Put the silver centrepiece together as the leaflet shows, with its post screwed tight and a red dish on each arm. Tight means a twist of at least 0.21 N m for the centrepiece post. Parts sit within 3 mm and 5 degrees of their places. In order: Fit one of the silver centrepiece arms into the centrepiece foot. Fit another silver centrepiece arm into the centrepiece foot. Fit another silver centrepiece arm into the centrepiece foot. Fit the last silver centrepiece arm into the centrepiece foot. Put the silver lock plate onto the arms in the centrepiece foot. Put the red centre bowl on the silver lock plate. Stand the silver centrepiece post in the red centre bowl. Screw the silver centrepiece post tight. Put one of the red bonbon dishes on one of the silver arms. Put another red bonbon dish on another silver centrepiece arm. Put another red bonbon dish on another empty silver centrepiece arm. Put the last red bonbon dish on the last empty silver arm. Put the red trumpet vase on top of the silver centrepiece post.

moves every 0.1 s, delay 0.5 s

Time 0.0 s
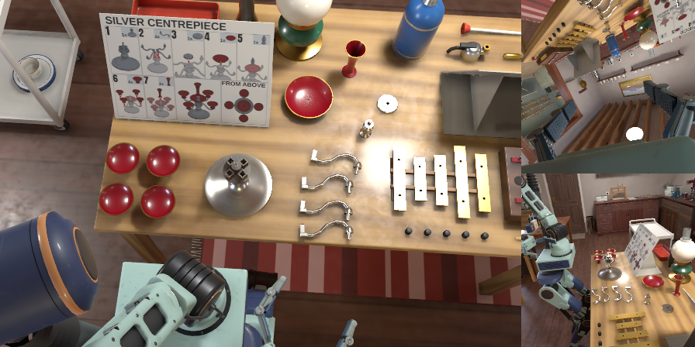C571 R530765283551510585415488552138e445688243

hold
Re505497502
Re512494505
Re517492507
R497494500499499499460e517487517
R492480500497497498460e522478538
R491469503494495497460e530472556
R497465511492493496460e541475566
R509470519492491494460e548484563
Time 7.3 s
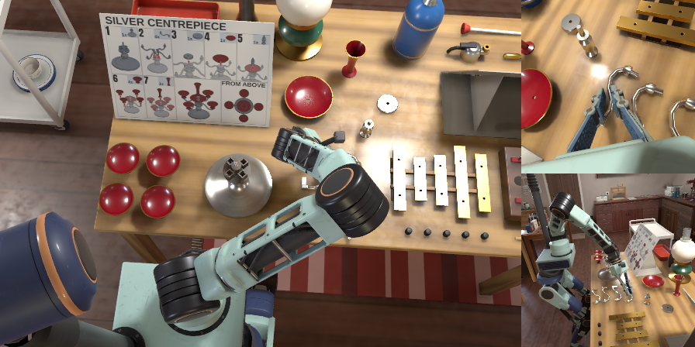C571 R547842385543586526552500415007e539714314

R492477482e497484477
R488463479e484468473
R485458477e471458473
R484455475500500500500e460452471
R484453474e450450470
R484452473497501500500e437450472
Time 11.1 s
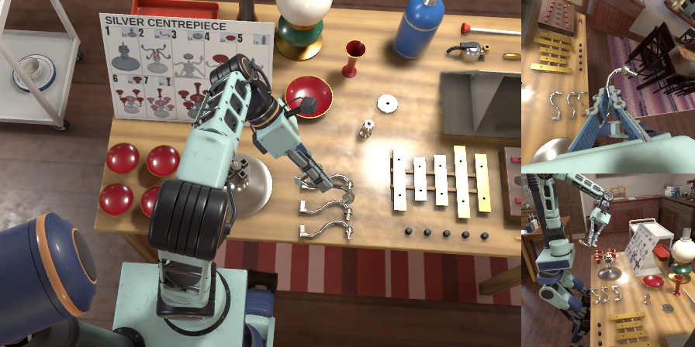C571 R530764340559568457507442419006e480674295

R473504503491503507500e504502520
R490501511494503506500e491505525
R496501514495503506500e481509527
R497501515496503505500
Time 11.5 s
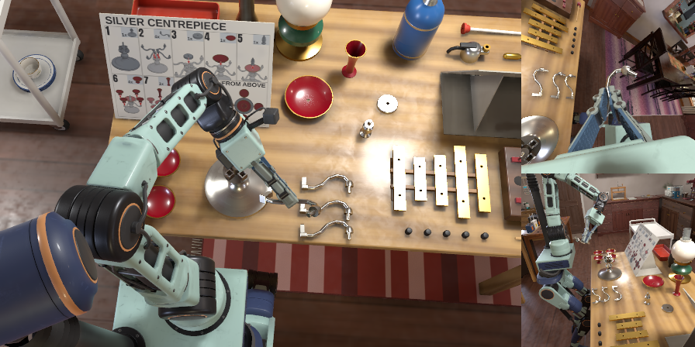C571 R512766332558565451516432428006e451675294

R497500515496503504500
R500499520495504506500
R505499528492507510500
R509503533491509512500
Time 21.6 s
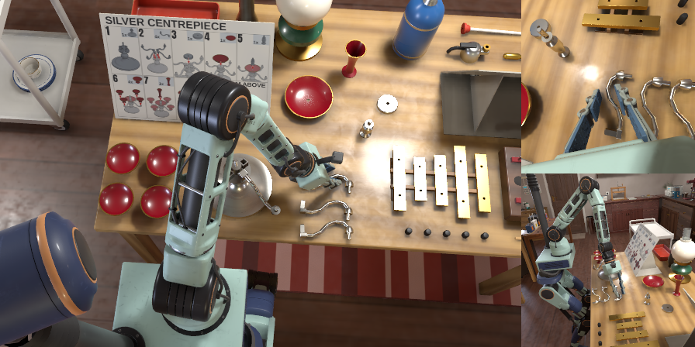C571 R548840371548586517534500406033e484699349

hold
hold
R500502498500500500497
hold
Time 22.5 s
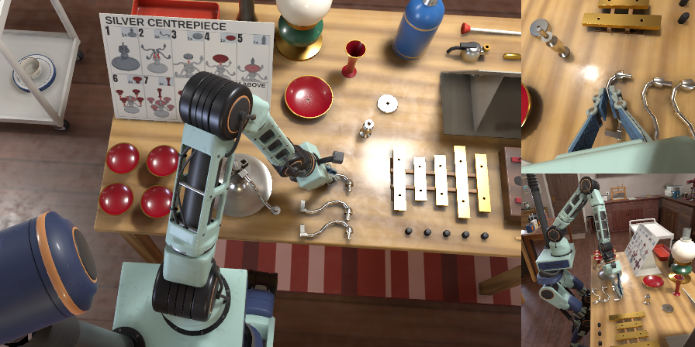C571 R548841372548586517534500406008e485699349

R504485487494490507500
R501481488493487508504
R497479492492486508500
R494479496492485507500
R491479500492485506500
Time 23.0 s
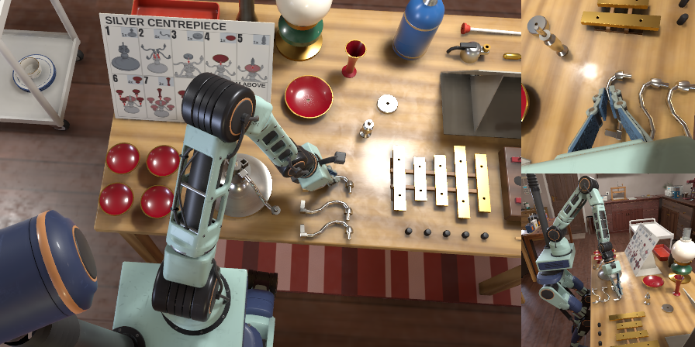C571 R549840370545588517537498407007e486698347

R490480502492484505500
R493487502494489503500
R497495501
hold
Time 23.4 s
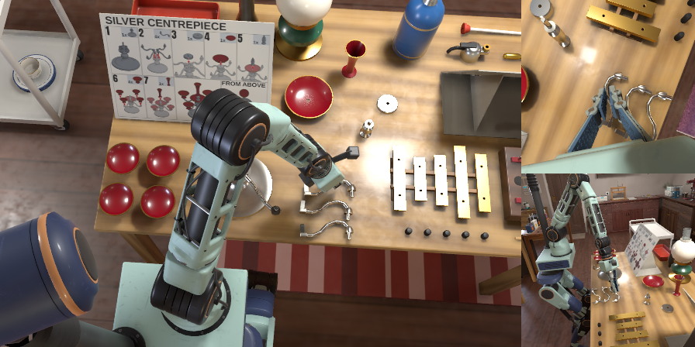C571 R548832366532594515555494416005e491690335

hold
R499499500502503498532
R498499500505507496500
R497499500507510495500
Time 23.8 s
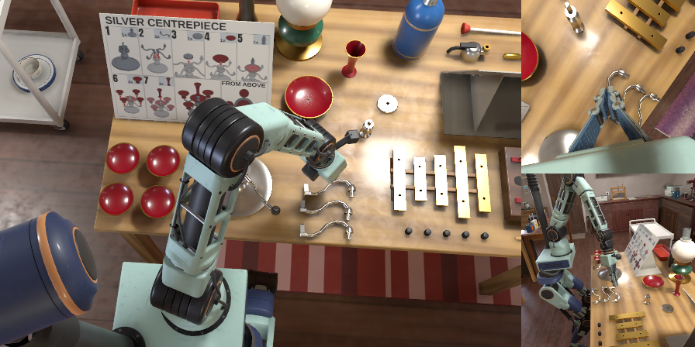C571 R545825367524597511570491429002e489685329

R498499500507511494500
R498499501507511493500
R497499501508511493500
R498499500507511494500
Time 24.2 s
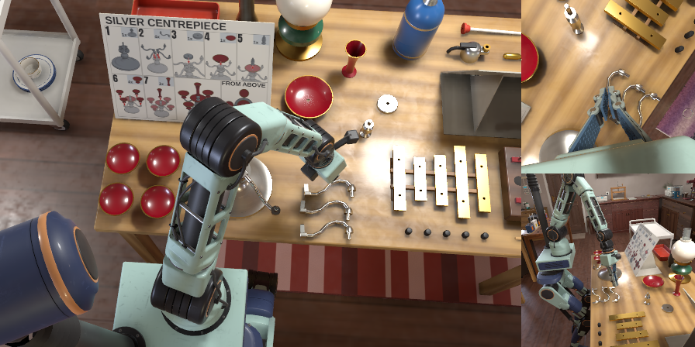C571 R545825367526596512567491427008e488685329

R498499500506510495500
R498500500505508496500
R498500500504506496500
R499500500503504498500
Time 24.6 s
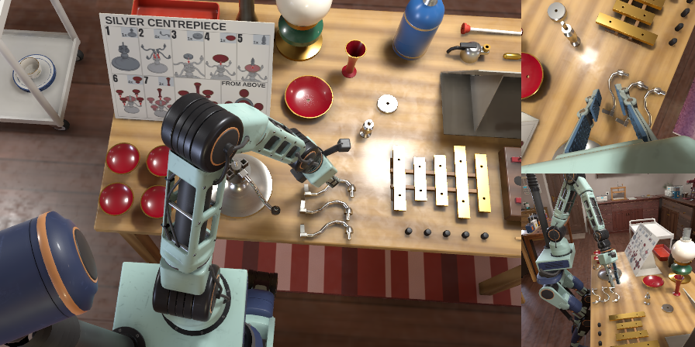C571 R544824367536592517554494416034e481685331

hold
R500500499500500500500
R500500500
R501502500
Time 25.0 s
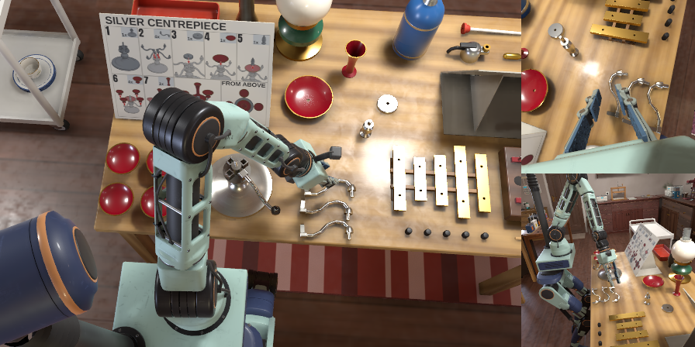C571 R543824366545587519542499409034e474686334

R506513501
R512525501
R513531502
R510529503500500500500
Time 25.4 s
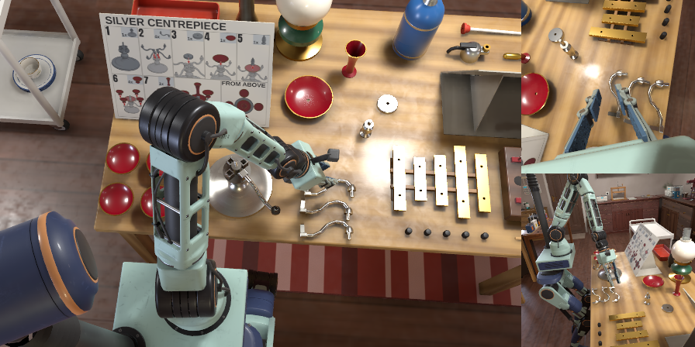C571 R543824366547586520539500408034e473686335

R507525502
R506519502
R504510501
R501503501
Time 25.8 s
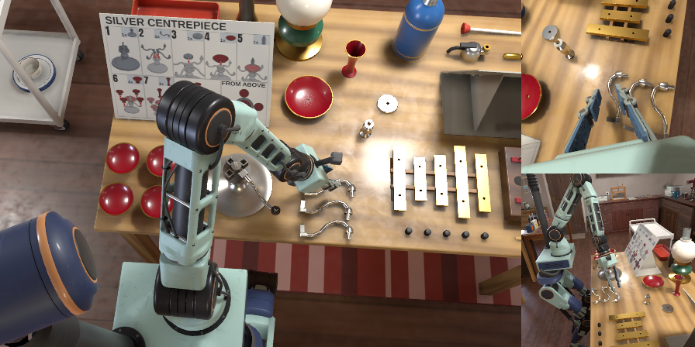C571 R546831367547586520539499408034e478690339

R501502500500500500472
hold
R501502500
hold
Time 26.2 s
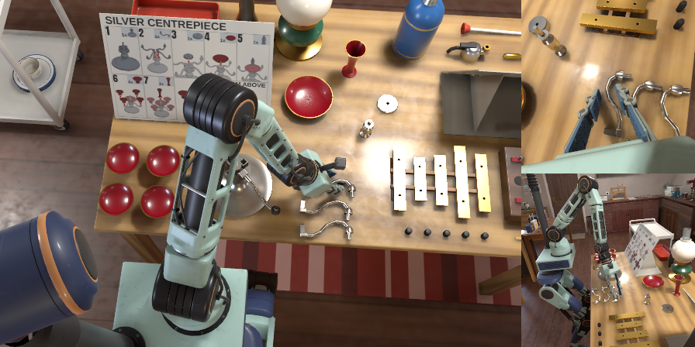C571 R549840368547586520540499408034e487698347

hold
hold
hold
hold
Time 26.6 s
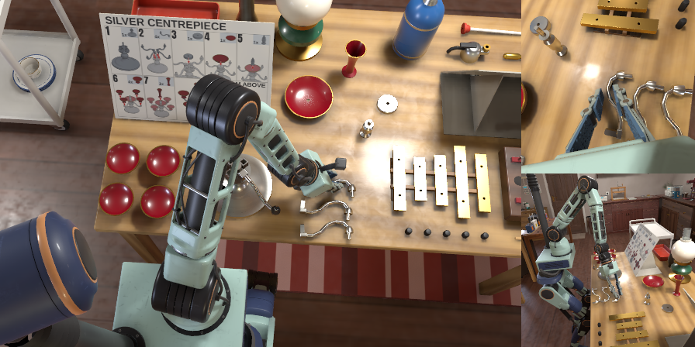C571 R549840368547586520540500408018e488698347

R498493498497497503500
R496486496494493506500
R495479495493490508500
R494478494492489508500
R493477495491487507500
R490477498491485507500
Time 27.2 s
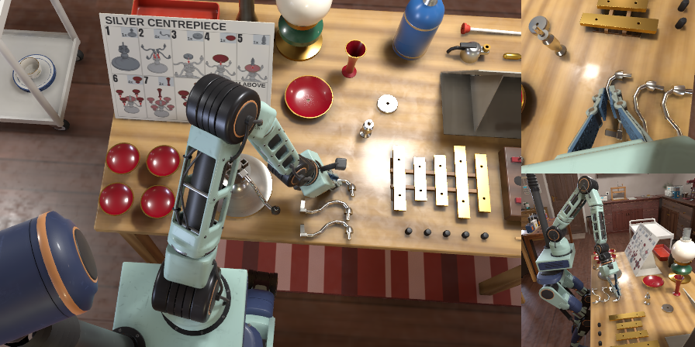C571 R549841368547586520539500408008e488698347

R488479500490485506500
R487481501490485504500
R485483504490485502500
R484483505491485500500
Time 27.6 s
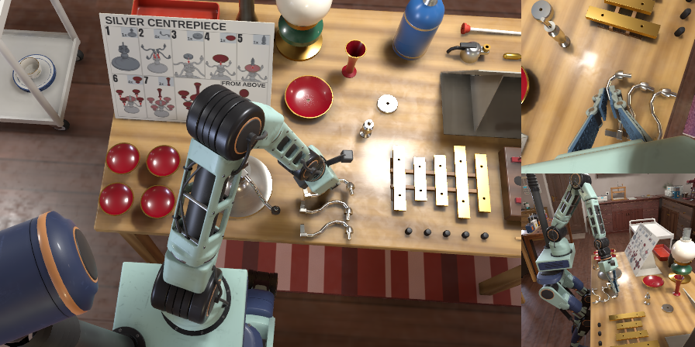C571 R547833366535592516551496414008e489690336

R484484507490485497500
R484486508490485495500
R483487510490486493500
R484488510490487491500
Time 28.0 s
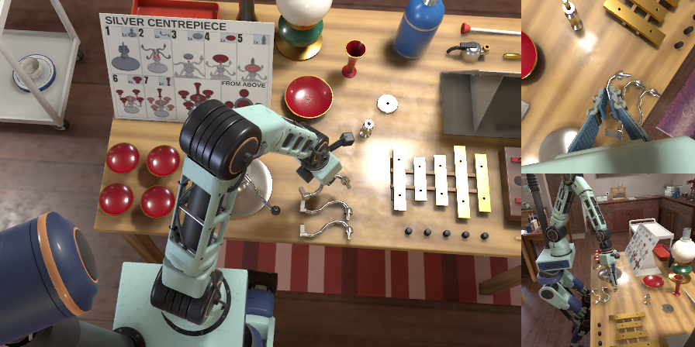C571 R542824366524597509570489430008e487684327

R485490510489488490500
R485492511489490488500
R485492512490491487500
R486492511490492486500
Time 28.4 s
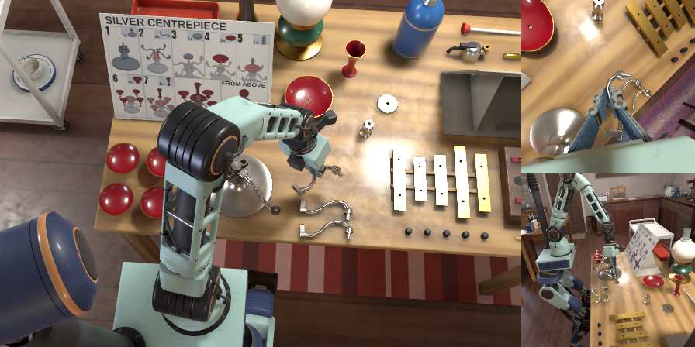C571 R534818368527596501584478450008e479682326

R487493510490494485500
R486494512490494485500
R486494511490495485500
R487495510490496485500
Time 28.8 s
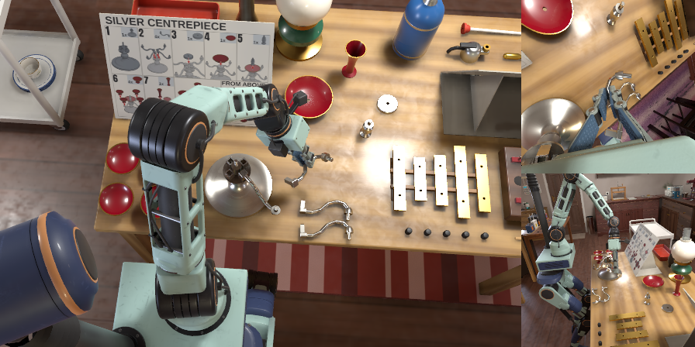C571 R528813372541591493586459470008e468683330

R486495510489497485500
R485495510489498484500
R485496509490499484500
R485497508489499485500
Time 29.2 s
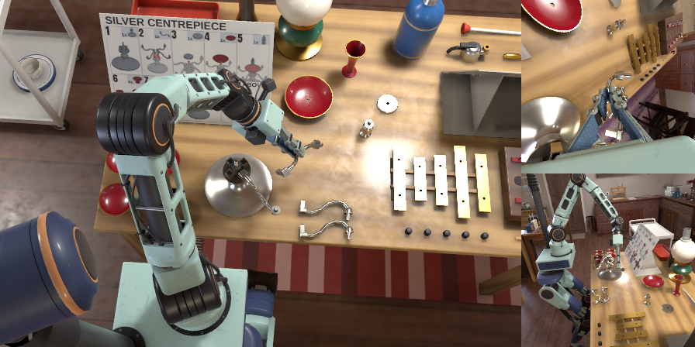C571 R521810377560578486577438487008e455688336

R485498507489500485500
R485500506490500486500
R485502504491501487500
R486503502492501488500
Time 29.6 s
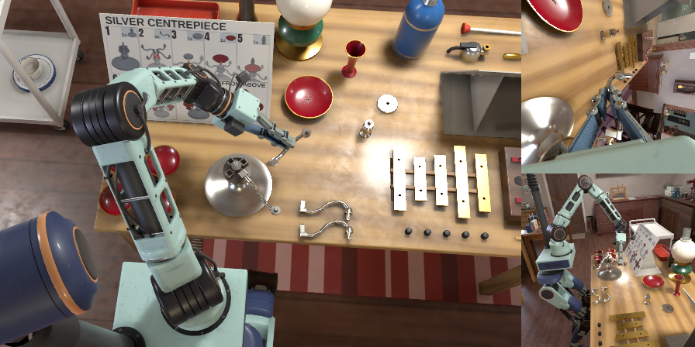C571 R516808381577560478561421501008e442699345

R488504502493501490500
R490503501494501492500
R494502500
R498501500499500499500
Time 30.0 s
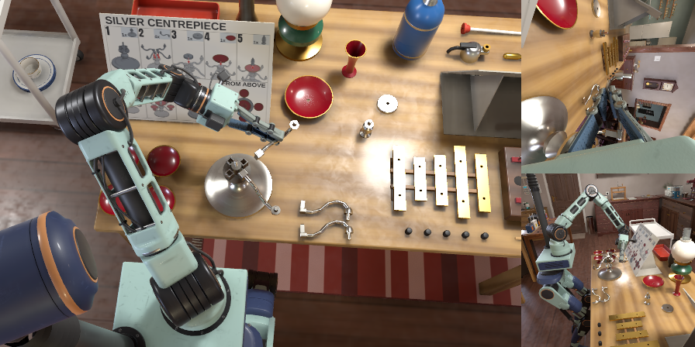C571 R509807384588537471543411515008e431713352

hold
hold
R499503498502500502500
R498506496504500504500
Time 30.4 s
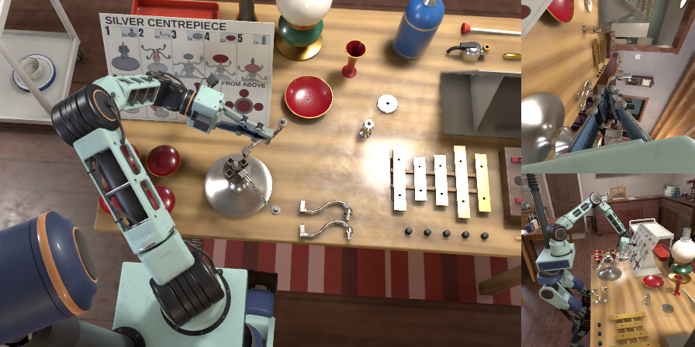C571 R504809385592519466529407524008e425726357

R498509497504500504500
R499510499
R500508500
R501505500
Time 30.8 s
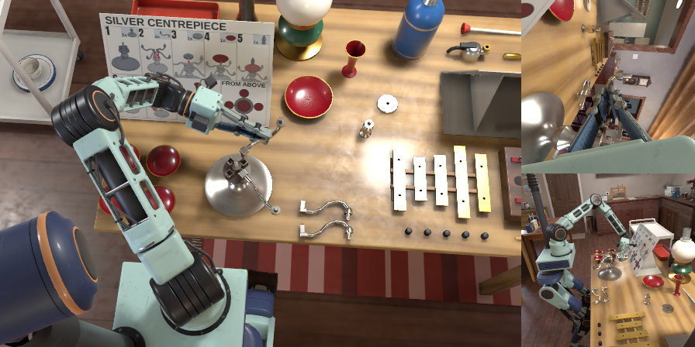C571 R503809385592518466528407525008e424727357

R502503500
R501503500
R500503500
R500504500
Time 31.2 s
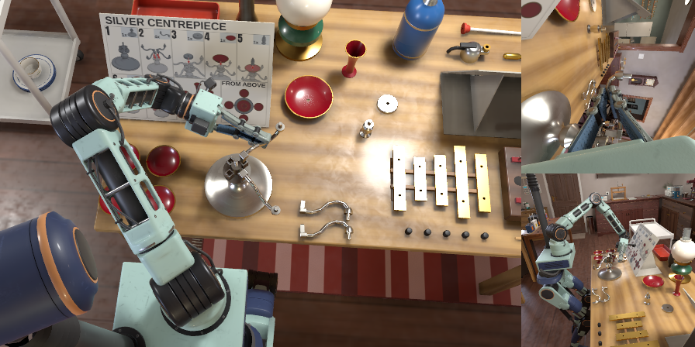C571 R503813383591524467532407521008e425725357

hold
hold
hold
R500503500
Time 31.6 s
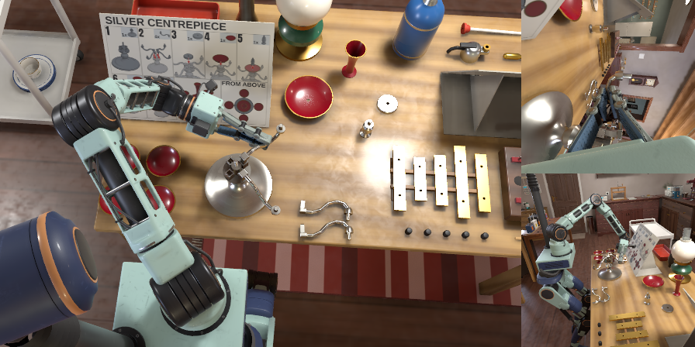C571 R503814383591524467532408521008e425727357

R500507500
R500508500
R500507500
R500506500
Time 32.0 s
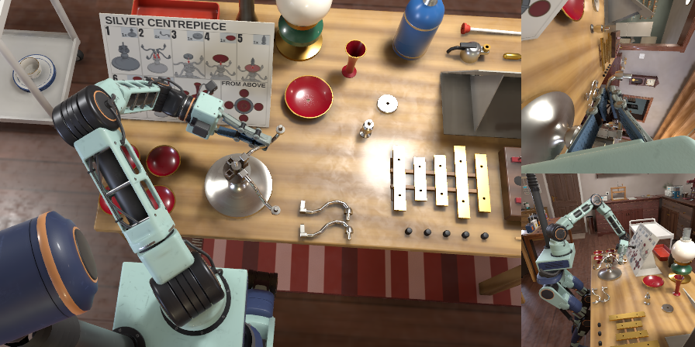C571 R503815383591524467532408521008e424728358

R499505500500500501500
hold
hold
R500501500
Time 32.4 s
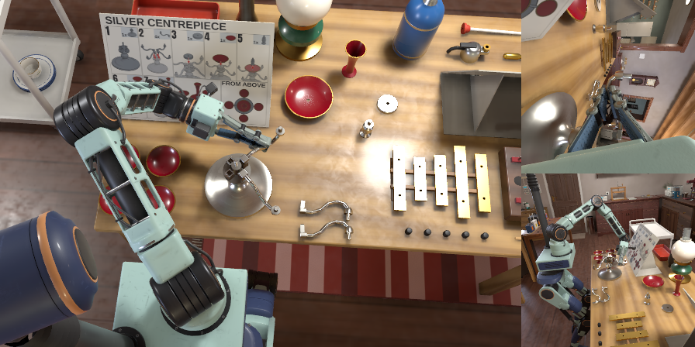C571 R503818383591524467532407521008e424729358

hold
R500501500501500500520
hold
hold
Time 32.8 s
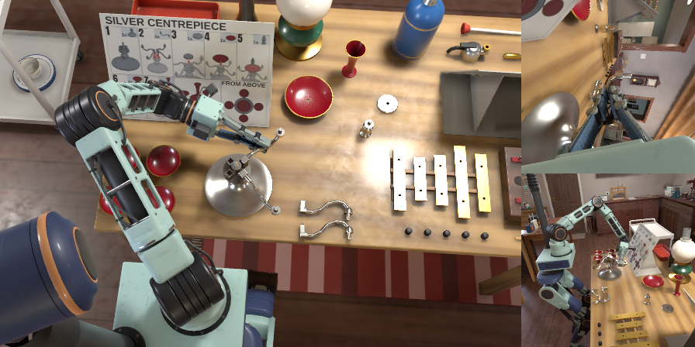C571 R503819383591525466533408521008e424730359

hold
R499499501
R494497503
R487494505
R482491506
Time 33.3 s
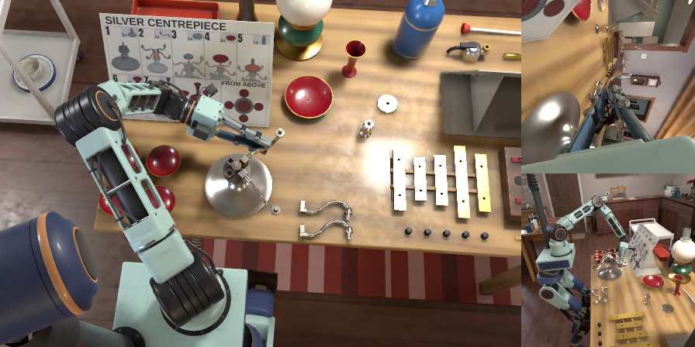C571 R503820383591525467533408520023e424730359

R481491507
R488495504
R496498502
hold
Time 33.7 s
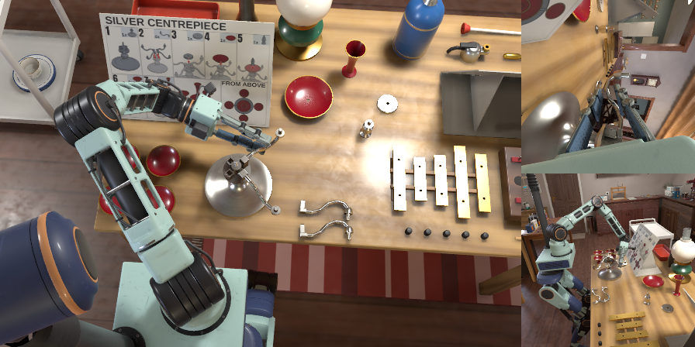C571 R501819384591525467533408520028e424730359

hold
R492492502504500501506
R484484504509500503500
R480480504513500505500
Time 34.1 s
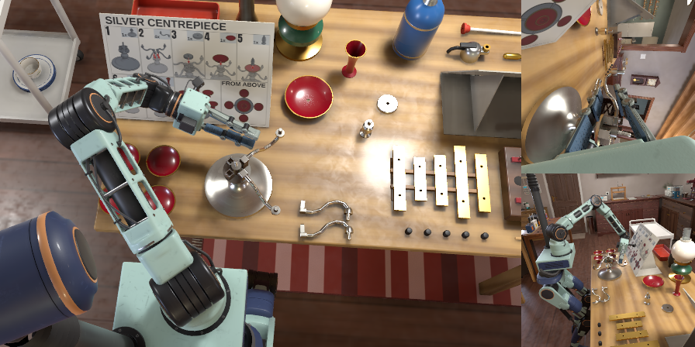C571 R495816386591525467533408520028e422729357

R481480503515500505500
R483479502516500506500
R484479500516499507500
R487478495517499507500
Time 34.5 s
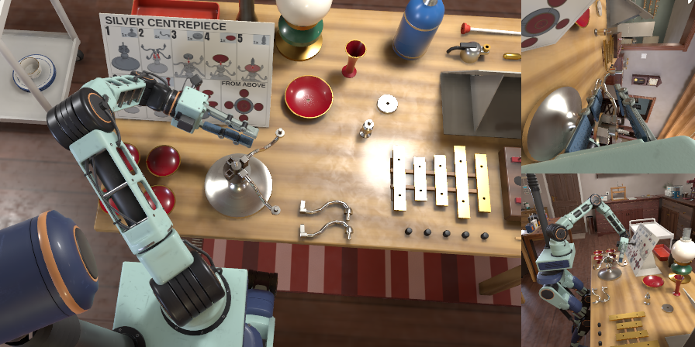C571 R492814387591527468534407516034e422727356

R490479491517499507500
R490479493516499507500
R487480496515499507500
R486483494513499506500
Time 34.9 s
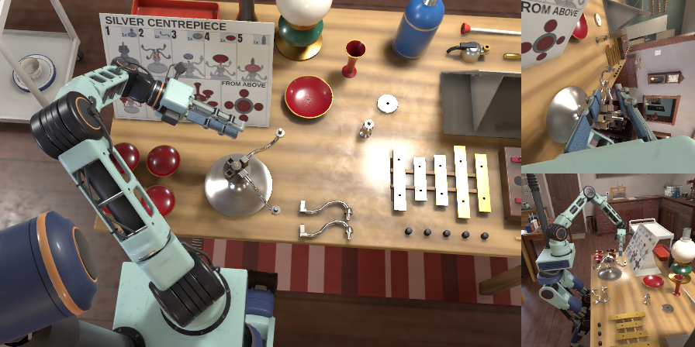C571 R484805388588542476542410495034e422713347

R486484490511499506500
R487487488510499506500
R489489489508499504500
R493494493504500502500
